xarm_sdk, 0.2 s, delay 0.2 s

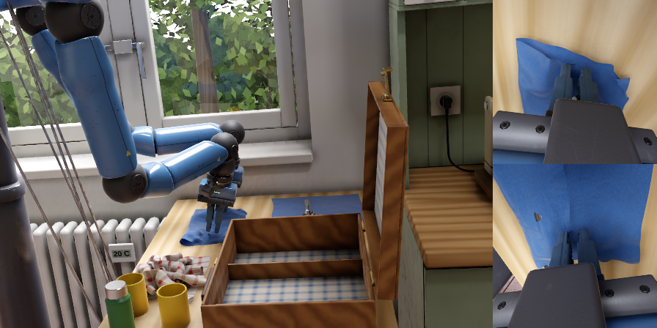R 385 -43 29, -19 12 -97, 82 -53 -23, 12. L 476 103 22, -20 12 -97, 82 -53 -23, 12. Base. Camera -185 -1514 659, 41 87 -28, 89 -45 -10
right.set_servo_cartesian([385.3, -43.3, 29.3, -166.7, 0.1, 57.2])
right.set_gripper_position(110)
left.set_servo_cartesian([476.3, 103.2, 21.9, -166.6, 0.1, 57.3])
left.set_gripper_position(106)
base.move(0.0, 0.0, 0.0)

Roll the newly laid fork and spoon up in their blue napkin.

right.set_servo_cartesian([397.3, -54.7, 23.8, -170.6, 0.0, 57.2])
left.set_servo_cartesian([490.2, 91.2, 21.8, -170.9, 0.0, 56.9])
